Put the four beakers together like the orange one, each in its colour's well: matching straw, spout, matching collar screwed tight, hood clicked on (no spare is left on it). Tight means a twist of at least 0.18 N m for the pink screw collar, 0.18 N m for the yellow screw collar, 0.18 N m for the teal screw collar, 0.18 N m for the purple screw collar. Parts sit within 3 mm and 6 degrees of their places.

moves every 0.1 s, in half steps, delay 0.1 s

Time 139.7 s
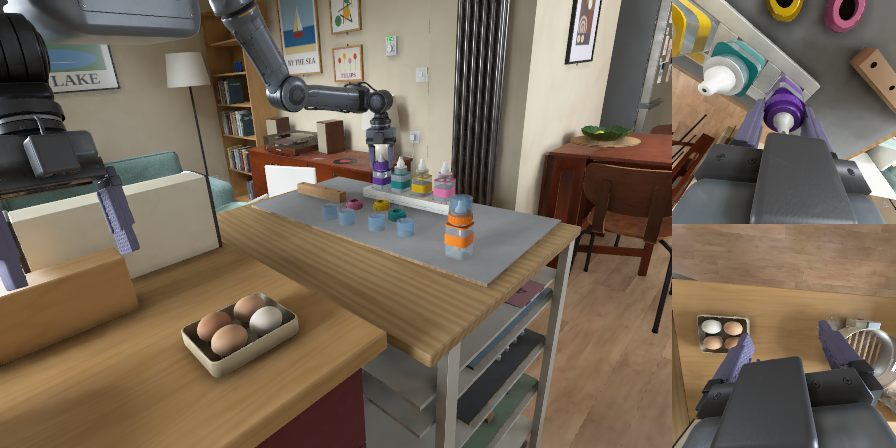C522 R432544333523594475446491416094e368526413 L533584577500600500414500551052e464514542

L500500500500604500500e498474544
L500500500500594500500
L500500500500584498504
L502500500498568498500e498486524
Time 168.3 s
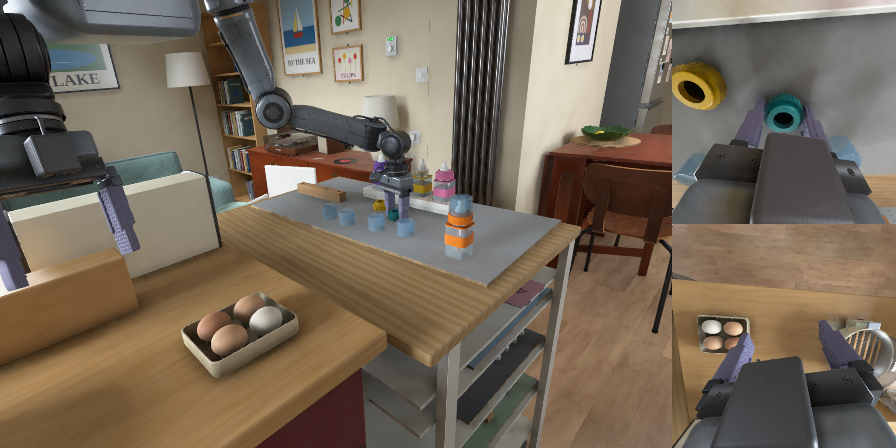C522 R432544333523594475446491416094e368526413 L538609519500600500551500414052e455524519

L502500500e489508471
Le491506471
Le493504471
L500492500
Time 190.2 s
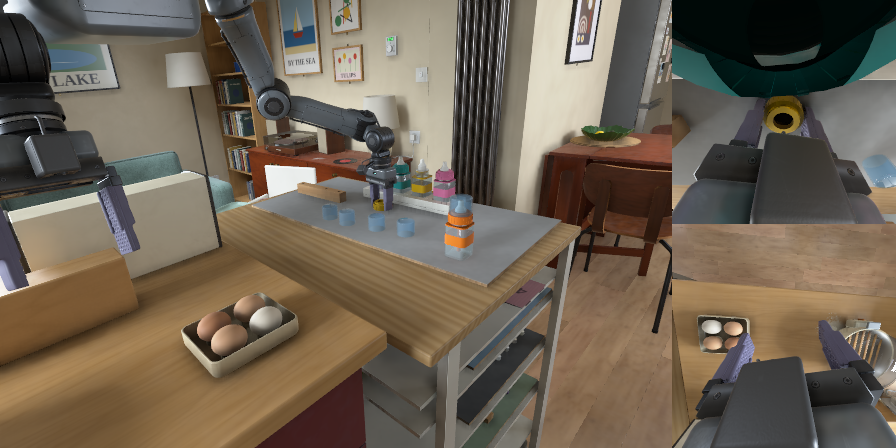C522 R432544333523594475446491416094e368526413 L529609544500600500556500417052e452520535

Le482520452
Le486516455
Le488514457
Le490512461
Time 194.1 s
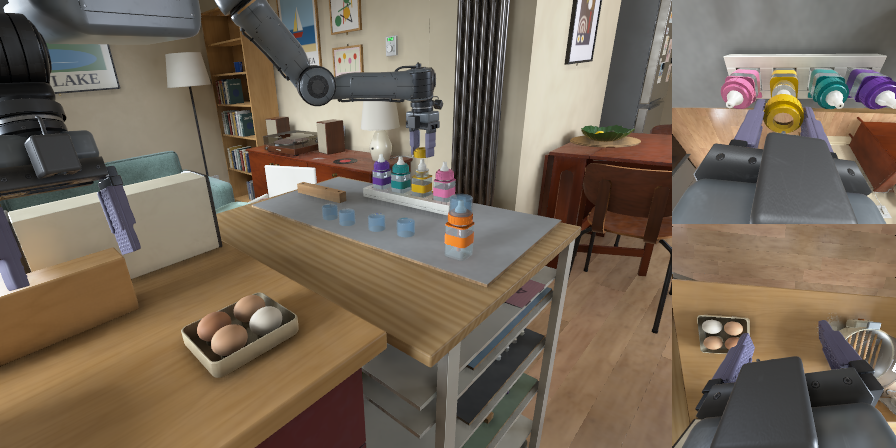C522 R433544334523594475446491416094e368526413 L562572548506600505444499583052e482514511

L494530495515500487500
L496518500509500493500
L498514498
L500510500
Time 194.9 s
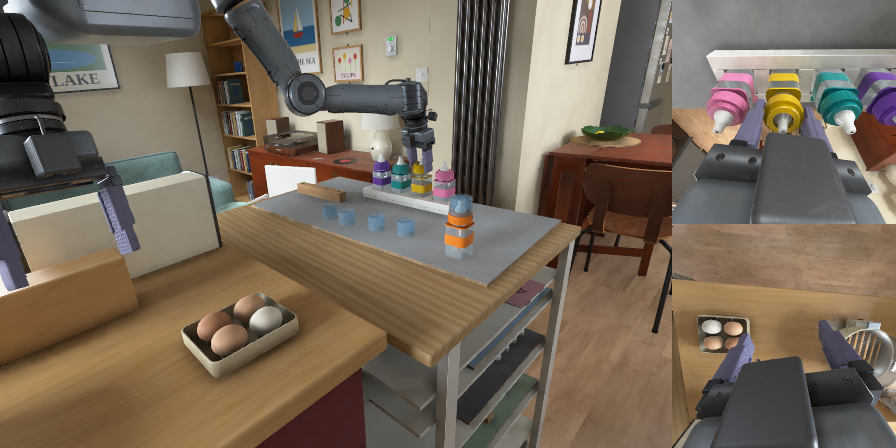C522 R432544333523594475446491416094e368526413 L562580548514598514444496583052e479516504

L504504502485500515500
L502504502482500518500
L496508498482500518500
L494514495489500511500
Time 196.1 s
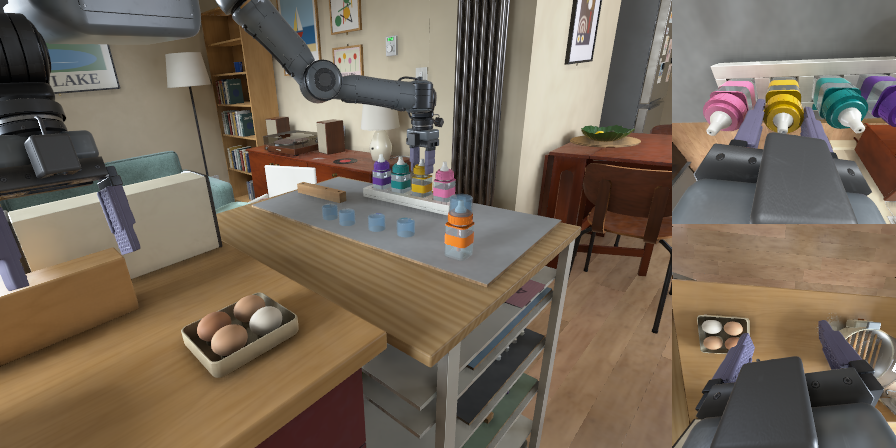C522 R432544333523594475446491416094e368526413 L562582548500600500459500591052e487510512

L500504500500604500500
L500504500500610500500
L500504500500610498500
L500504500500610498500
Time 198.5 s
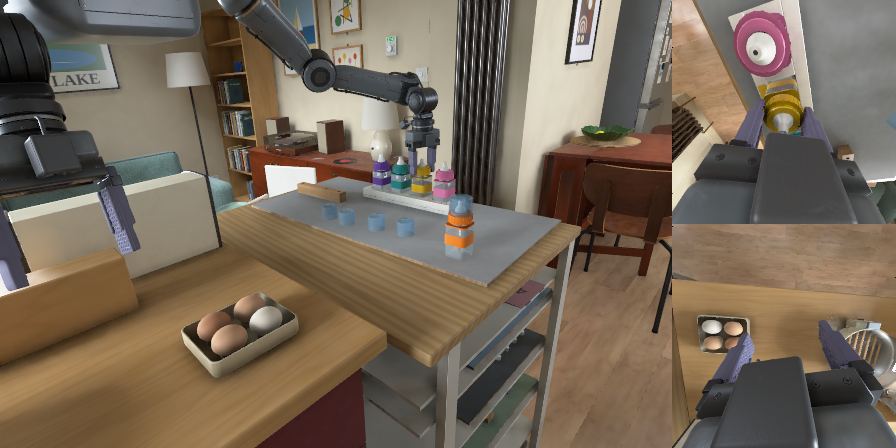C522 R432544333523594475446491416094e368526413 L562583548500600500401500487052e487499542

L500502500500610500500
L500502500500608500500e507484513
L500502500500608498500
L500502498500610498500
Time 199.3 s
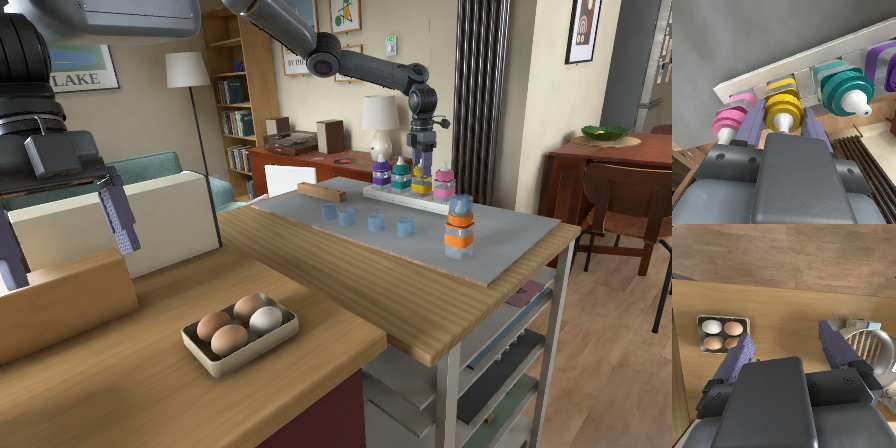C522 R432544333523594475446491416094e368526413 L562583548500600500490500599052e491491547

L500500498
hold
hold
hold
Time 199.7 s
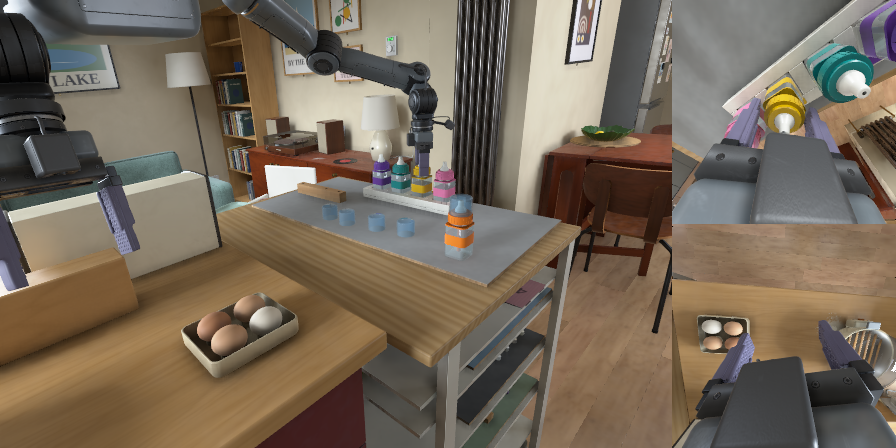C522 R432544333523594475446491416094e368526413 L562583548500600500503500600064e492491547

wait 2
L500500500500450500500
L500500500500402500500e489520489
L500502500500386500500
L500502500500384500500
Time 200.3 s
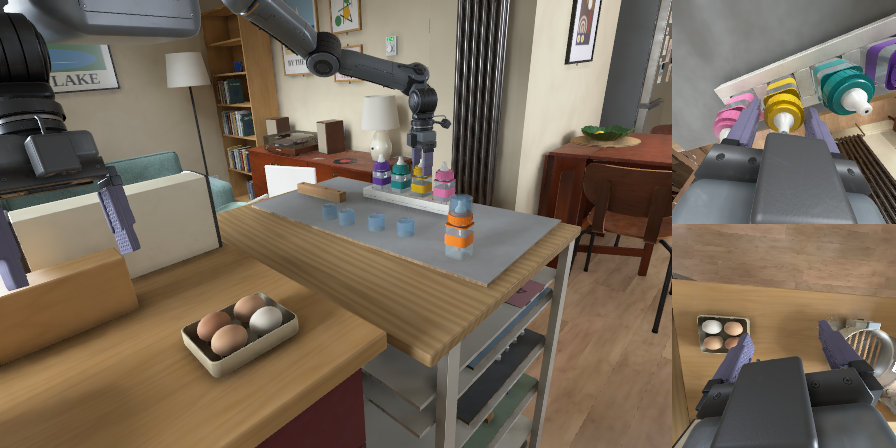C522 R432544333523594475446491416094e368526413 L562583548500600500456500590064e490494546

L502498502500384500500
L500500500500384500500e485526485
L500500500502384500500
L498502500502384500500
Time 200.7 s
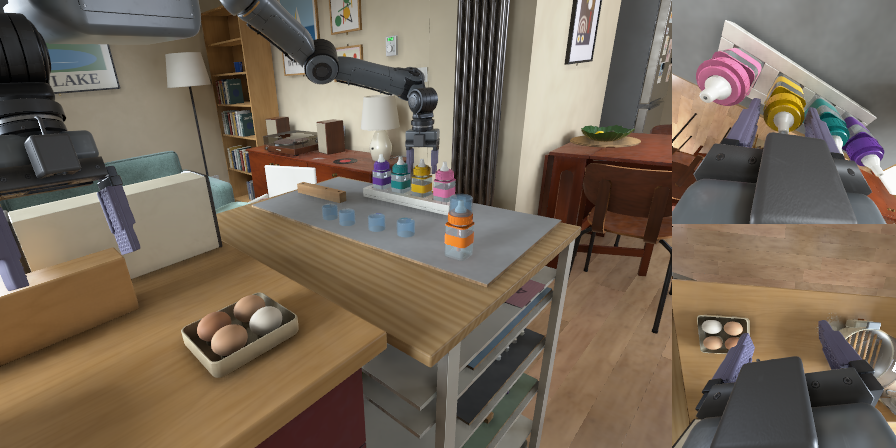C522 R432544333523594475446491416094e368526413 L562583548500600500402500522064e487499542

L502498500500384500500
L500500500500384500500e483530470
L500500500500384500500
L498502500500386500500
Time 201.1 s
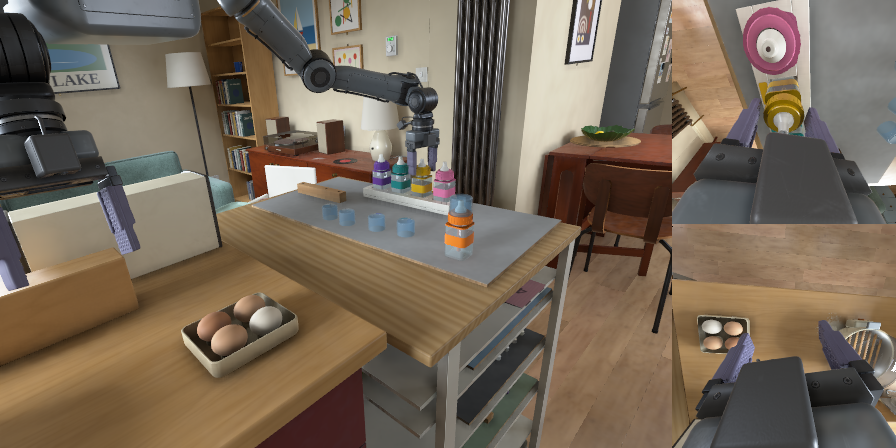C522 R432544333523594475446491416094e368526413 L562583548500600500422500437064e484505536

L502500500502386500500
L500500500502384500500
L500500500500384500500
L500502500500384500500
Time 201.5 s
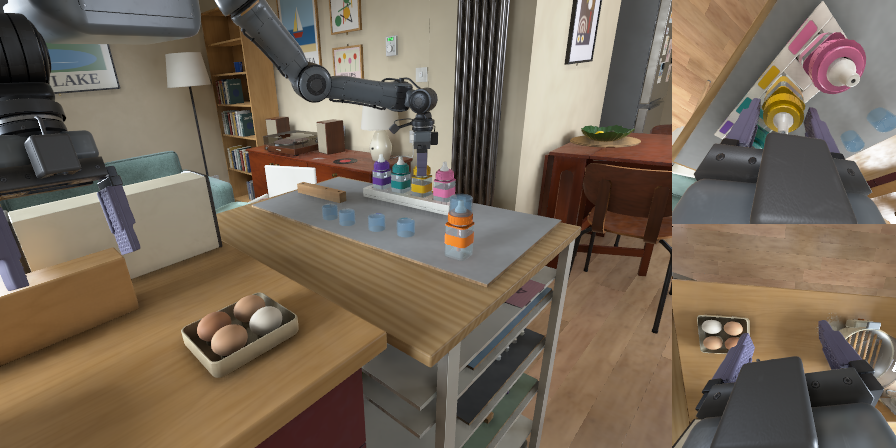C522 R432544333523594475446491416094e368526413 L562583548500600500500500400064e480511529

L502500500502386500500
L500500500502386500500
L500500500502386498500
L500500500502386498500
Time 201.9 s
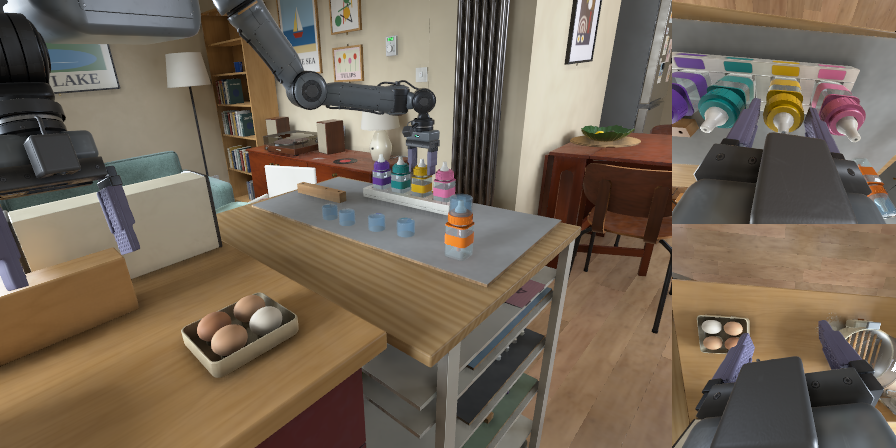C522 R432544333523594475446491416094e368526413 L562583548499600500578500437064e477515522

L500500500500384500500
L502500500500384500500
L502500500502386500500
L500500500502386500500
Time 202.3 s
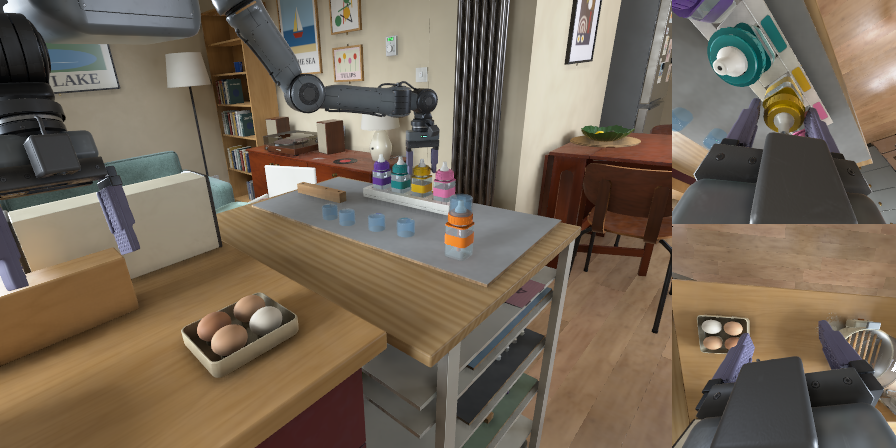C522 R432544333523594475446491416094e368526413 L562583548500600500598500521064e478515518

L500500500500384500500
L500500500500384500500
L500500500502384500500e515494489
L500500500502392500482
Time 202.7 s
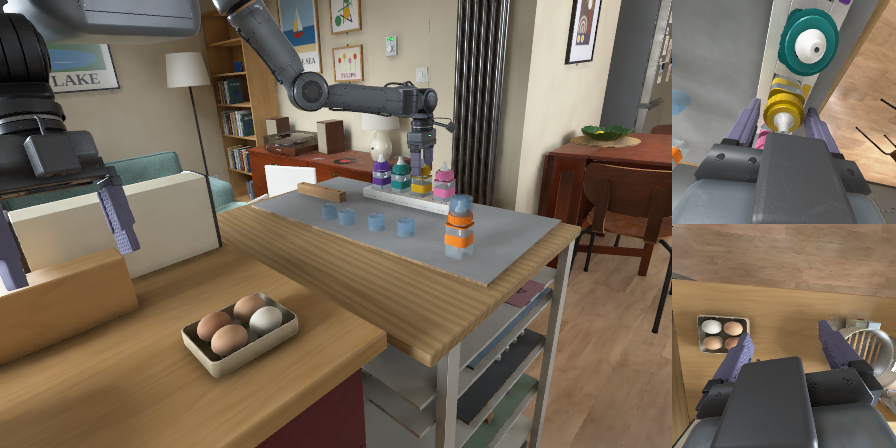C522 R432544333523594475446491416094e368526413 L562583548500600499545500589064e481514514

L498500502500434500500
hold
hold
hold
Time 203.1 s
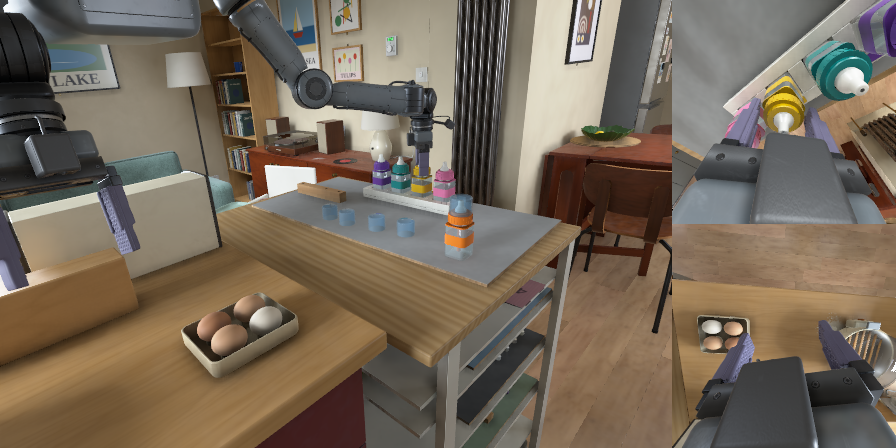C522 R432544333523594475446491416094e368526413 L562583548500600500506500600061e483513513

hold
L500500500500508500500
L500500500500550500500
L502502500500594500500
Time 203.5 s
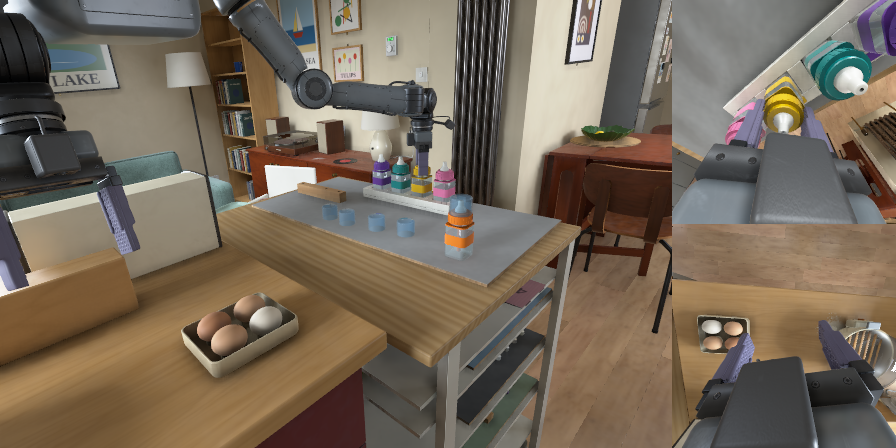C522 R432544333523594475446491416094e368526413 L562583548500600500514500599052e482514514

L500502500500612500500
L500502500500616500500
L500502500500616500500
L500502500500614500500
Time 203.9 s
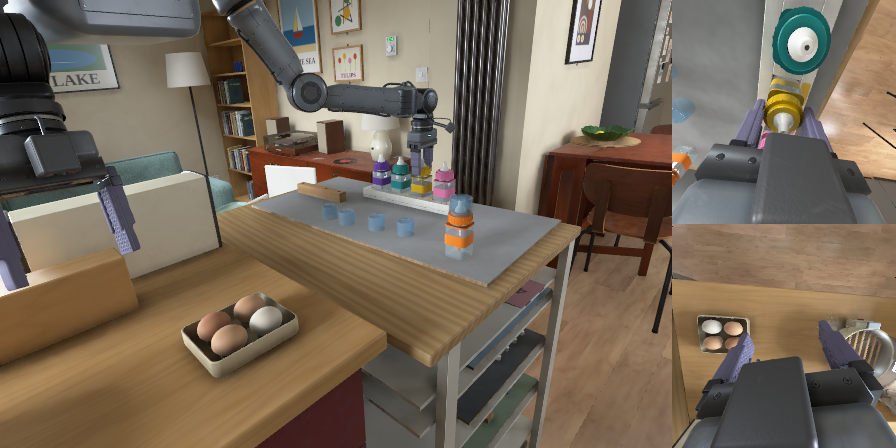C522 R432544333523594475446491416094e368526413 L562583548500600500584500554052e478515517

L500502500500614500500
L500502500500616500500
L500502500500616500500
L500502498500616500500e504492526
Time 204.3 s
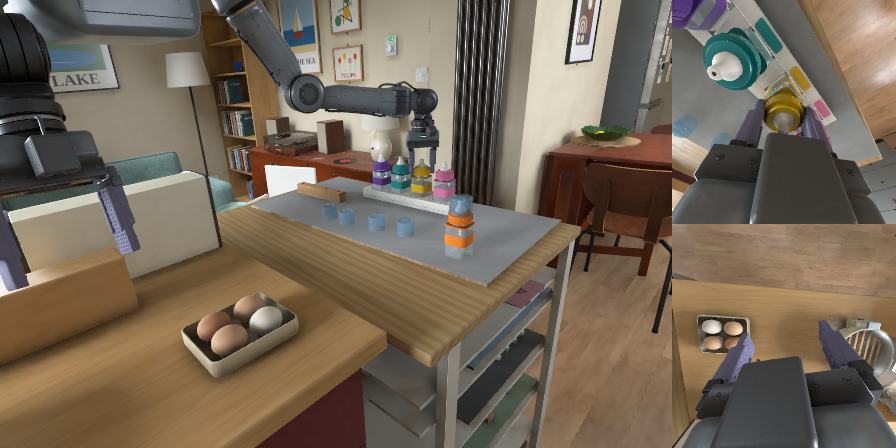C522 R432544333523594475446491416094e368526413 L562583548500600500595500469052e477515521

L500502498500616500500
L500502500500614500500
L500502500500614500500
L500500498500616500500
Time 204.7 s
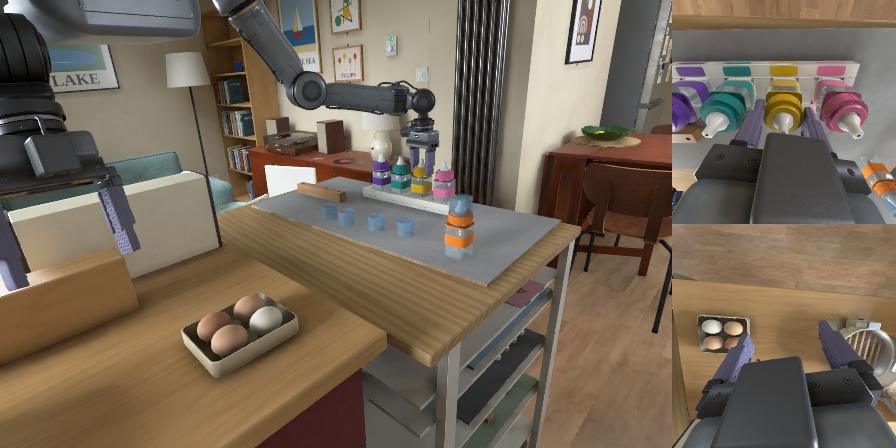C522 R432544333523594475446491416094e368526413 L562583548500600500536500407052e479512527

L500500498500616500500
L500500500500614500500
L500500500500614500500
L502500500500616500500
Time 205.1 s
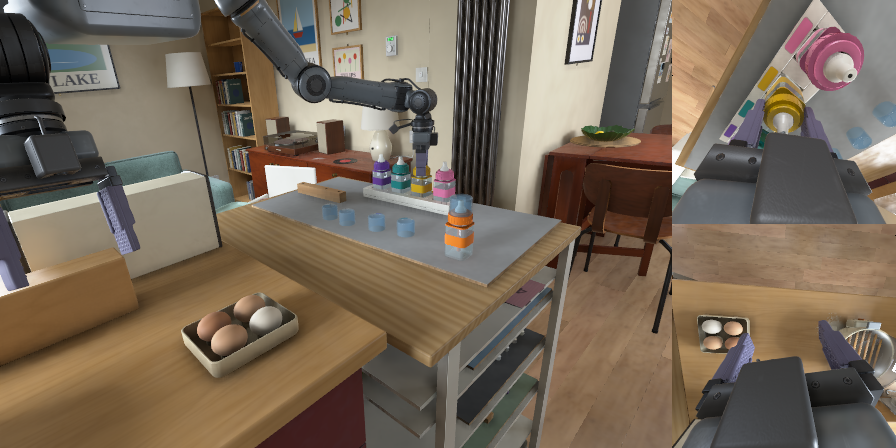C522 R432544333523594475446491416094e368526413 L562583548500600500450500413052e483507535

L502500500500616500500
L500500498500614500500
L500500498500616500500
L502502500500616500500
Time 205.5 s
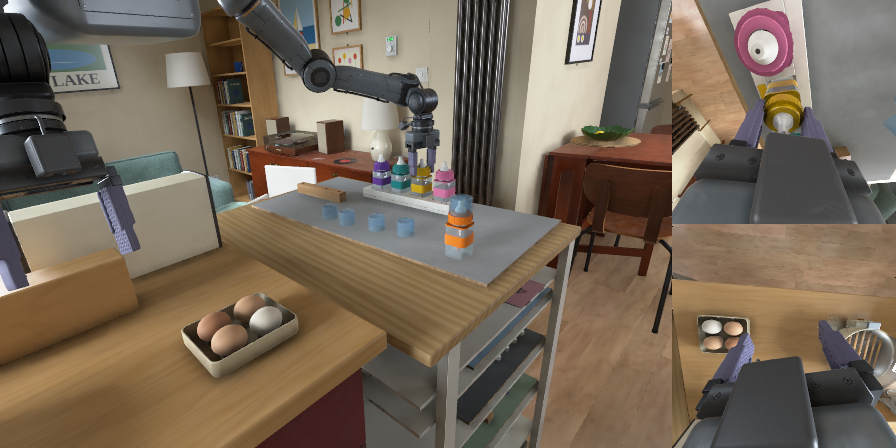C522 R432544333523594475446491416094e368526413 L562583548500600500401500485052e487500542

L502502500500614500500
L500500500500614498500
L500502498500616498500
L502500498500614500500
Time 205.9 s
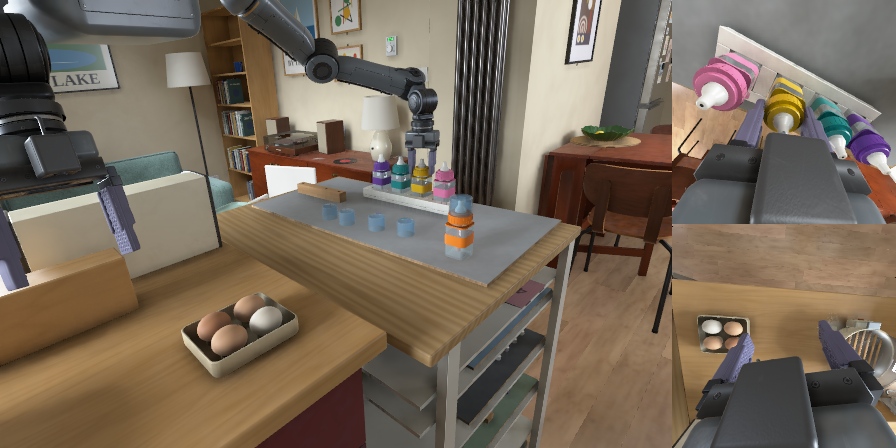C522 R432544333523594475446491416094e368526413 L562584548500600500426500567052e490494546

L502500498500606500500e510486505
L502500498500596500500
L502500498500584500504
L502500498498568498500
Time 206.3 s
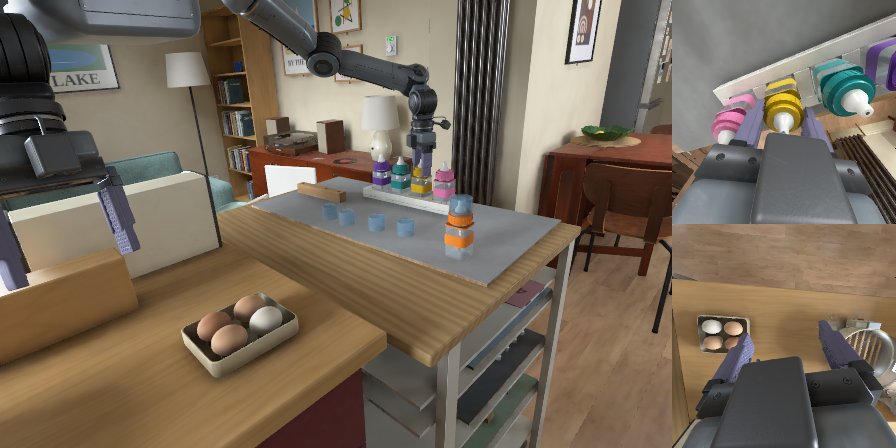C522 R432544333523594475446491416094e368526413 L562584548499600501493499600052e492491547

L500500498498542500500
hold
L500500498500506500500
hold
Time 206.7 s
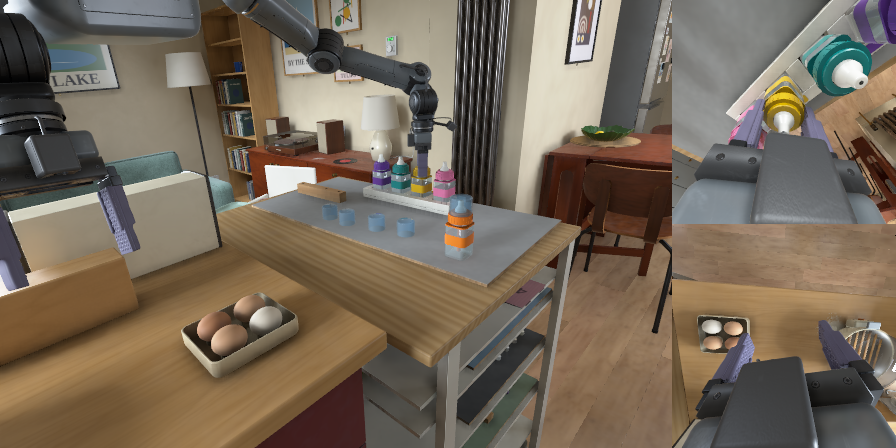C522 R432544333523594475446491416094e368526413 L562584548500600500516500599053e492490547

hold
hold
L500500498500502500511
hold
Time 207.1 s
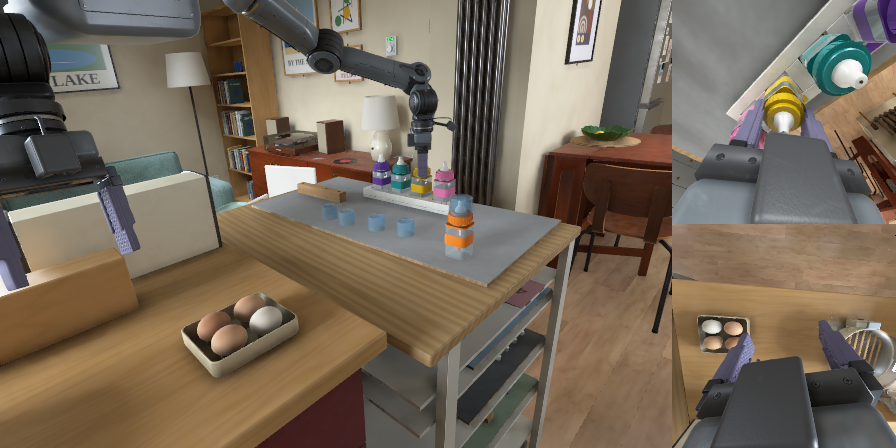C522 R432544333523594475446491416094e368526413 L562584548500600500517500599064e492490547

L500500502
hold
L500490502
L500472500
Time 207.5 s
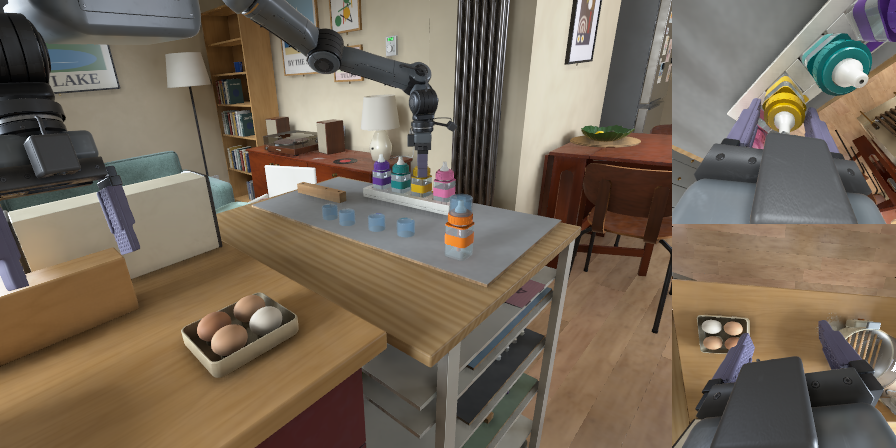C522 R432544333523594475446491416094e368526413 L562583548500600500517500598063e492490547

L500454498500482500500
L496442496500448500500
L495448488500422500505e485508507
L492466481500414500500e490508503
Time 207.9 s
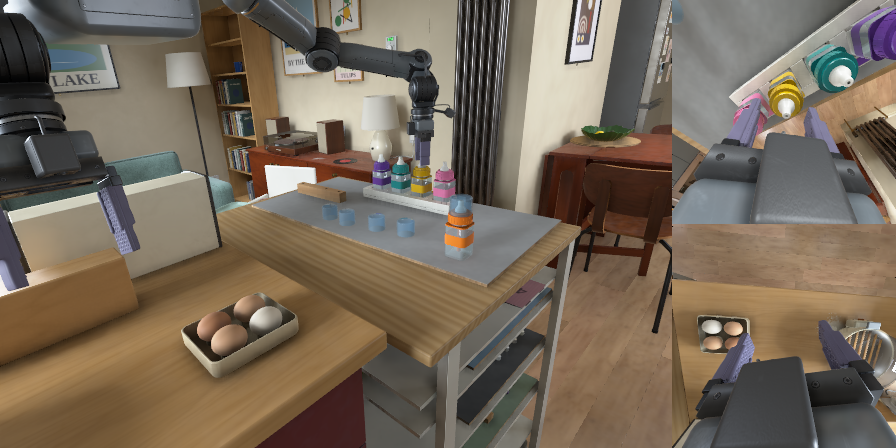C522 R432544333523594475446491416094e368526413 L561572547500600500483500599063e490489551

L489482471500412500500e497494512
L484498458500404500500e495494512
L479514446498396500500e492510499
L474528435498392502500e490528483
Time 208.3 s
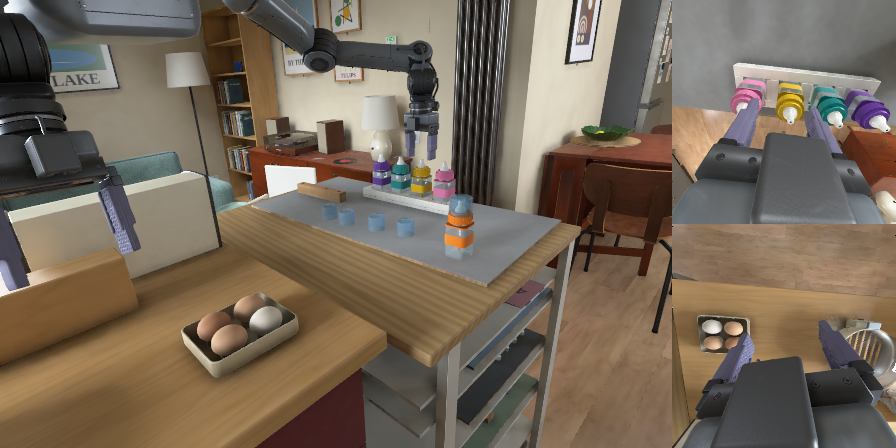C522 R432544333523594475446491416094e368526413 L558571538501600500422500562068e488490552

L474534433500390502500e488536475
L476534432500390500500e488532477
L476534432500390500500e493518485
L476534434500390500500e503502494
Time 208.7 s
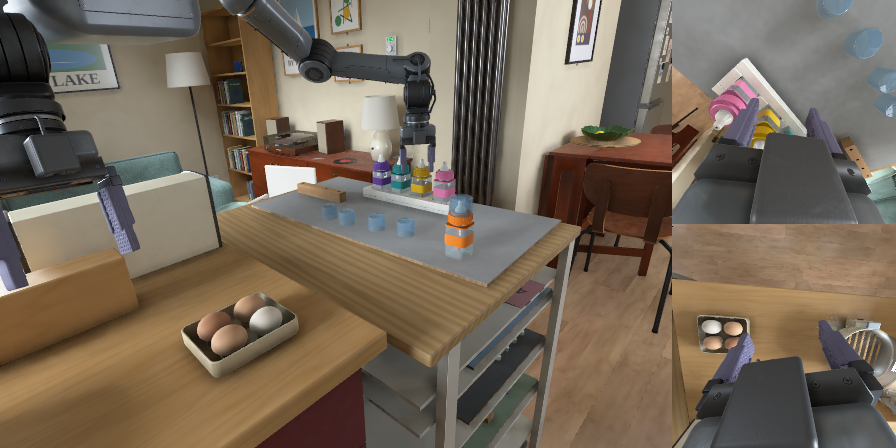C522 R432544333523594475446491416094e368526413 L552578522500600500401500483068e486496548

L476532434500392500500e509496495
L474532433500392500500e505506486
L474534431498390500500e493528471
L474534431498390500500
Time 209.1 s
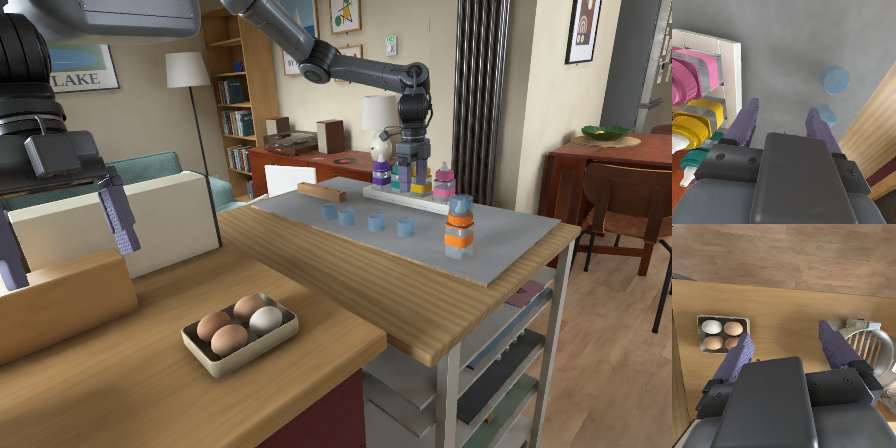C522 R432544333523594475446491416094e368526413 L547586507500600500446500416068e486499544

L474532433500392500500
L476532436500394500500
L477530440500402500500
L482522454500426500500
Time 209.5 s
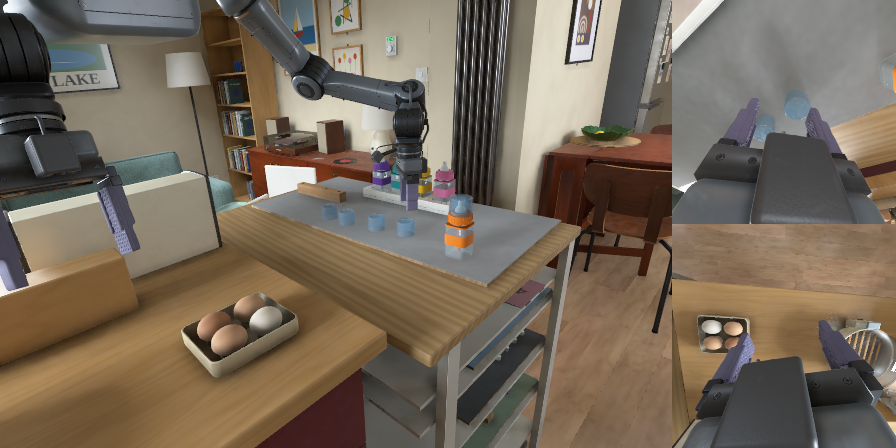C522 R432544333523594475446491416094e368526413 L541593493500600500523500403068e481509533

L491514471500454500500
L497506488500478500500
hold
L500500500
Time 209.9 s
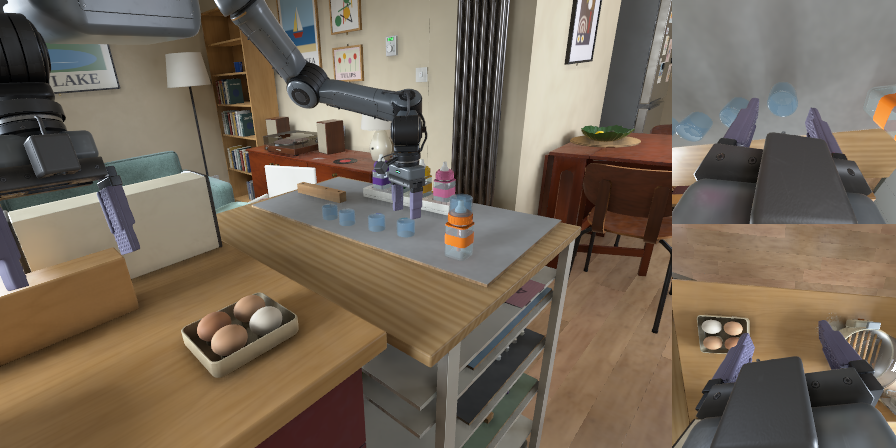C522 R432544333523594475446491416094e368526413 L540595489500600500544500410068e479511530

hold
hold
L498516502
L498532504
L496544502
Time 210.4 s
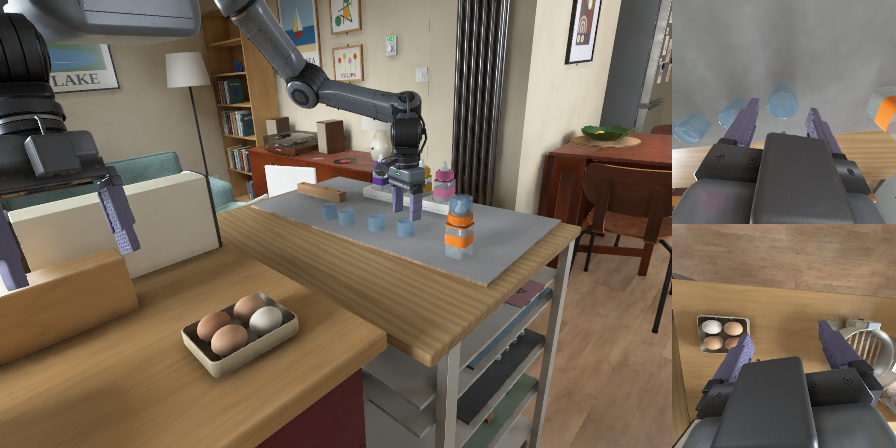C522 R432544333523594475446491416094e368526413 L540598490499600500544500410068e479511530

L500548500
L500536500
L500520500
L502508500
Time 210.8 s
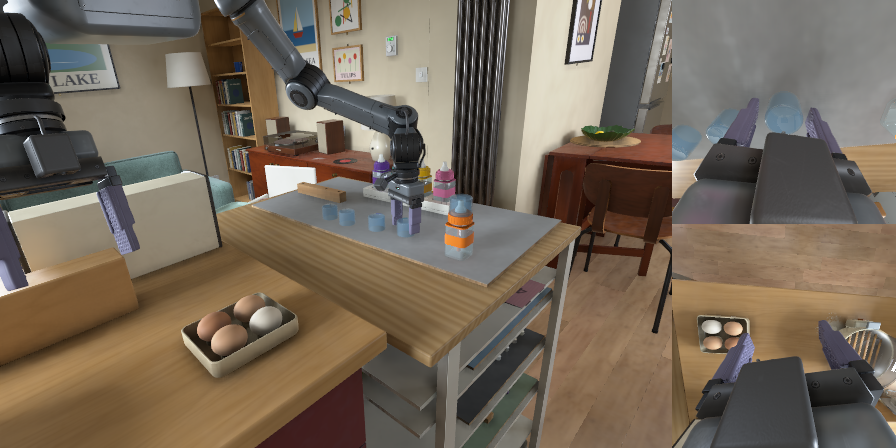C522 R432544333523594475446491416094e368526413 L539606490500600500543501410068e479512528

L500502500
hold
L500500500500498500470
hold
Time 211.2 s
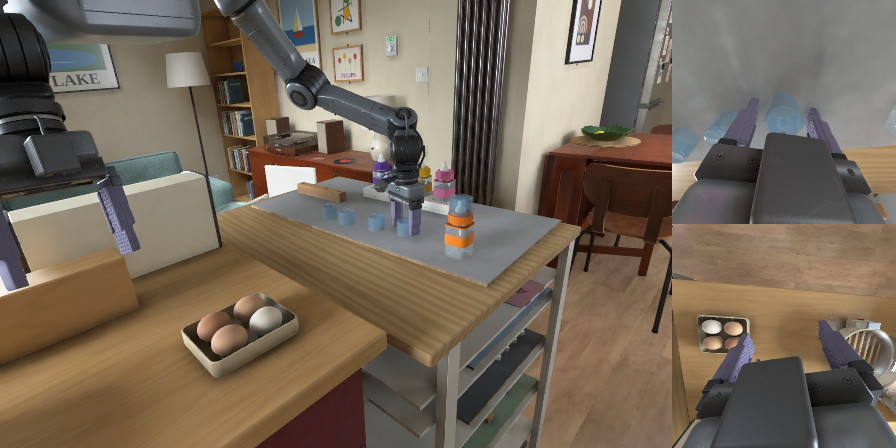C522 R432544333523594475446491416094e368526413 L539606490500600500544500410068e479512528

hold
hold
hold
hold
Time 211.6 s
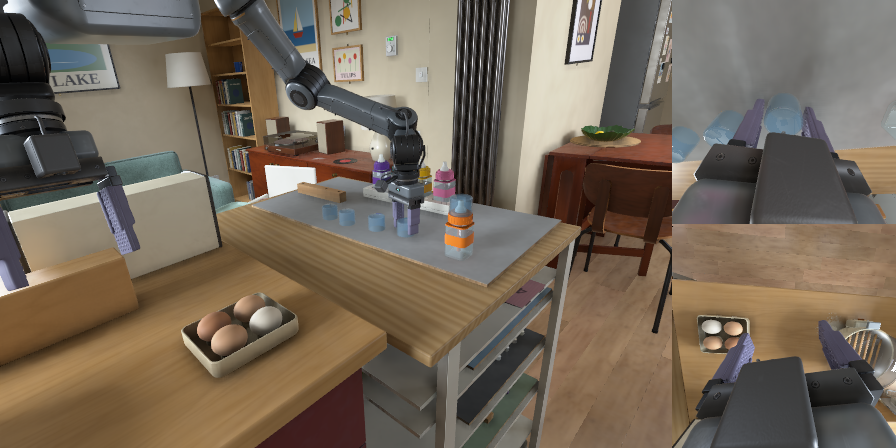C522 R432544333523594475446491416094e368526413 L540606490500600500544500410049e479512528

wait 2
L500498502
L503486506
L513470515
L529454533500498500500
